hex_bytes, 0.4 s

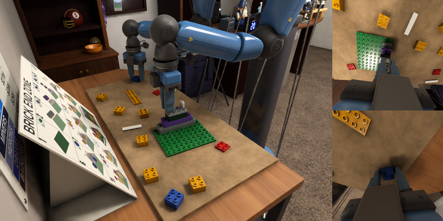R -157 416 958, 0 100 0, -92 0 39, 43. L -9 345 567, 0 100 1, -40 0 92, 14. Base. Camera 446, -2 54 84, 100 4 0

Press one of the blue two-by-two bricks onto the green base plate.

8028027FD800800800FEA800800800800800800B54800800800
